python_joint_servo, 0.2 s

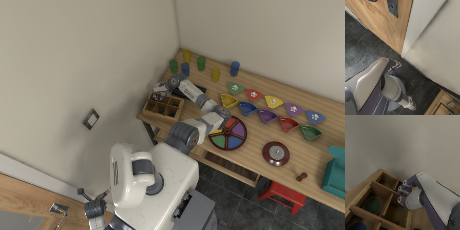R joints -14 45 21 89 79 -59 -33, 445 -493 75, 5 21 -98, 97 21 10, 0, tips 16 40 124, 25 53 124, 7 52 125, -10 40 59, -19 35 59. L joints -6 33 -27 135 22 -91 122, 355 129 96, 12 -71 -70, -34 -69 64, 96, tips 15 12 123, 21 -106 124, 4 -106 125, -13 -107 122, -28 -104 102. Torso joints 851. Base. Camera -182 72 1430, 32 -33 -89, -84 -53 -10
right.servo_j([-0.240, 0.792, 0.371, 1.555, 1.375, -1.036, -0.580])
right.gripper.move(0.000)
right.move_thumb(0.016, 0.040, 0.124)
right.move_index(0.025, 0.053, 0.124)
right.move_middle(0.007, 0.052, 0.125)
right.move_ring(-0.010, 0.040, 0.059)
right.move_little(-0.019, 0.035, 0.059)
left.servo_j([-0.113, 0.575, -0.463, 2.352, 0.381, -1.594, 2.125])
left.gripper.move(0.096)
left.move_thumb(0.015, 0.012, 0.123)
left.move_index(0.021, -0.106, 0.124)
left.move_middle(0.004, -0.106, 0.125)
left.move_ring(-0.013, -0.107, 0.122)
left.move_little(-0.028, -0.104, 0.102)
torso.move(0.851)
base.move(0.000, 0.000, 0.000)

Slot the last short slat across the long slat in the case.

right.servo_j([-0.238, 0.790, 0.369, 1.551, 1.374, -1.033, -0.584])
right.move_thumb(0.019, 0.069, 0.108)
right.move_index(0.021, 0.040, 0.118)
right.move_middle(0.005, 0.037, 0.116)
right.move_ring(-0.010, 0.040, 0.058)
right.move_little(-0.018, 0.036, 0.060)
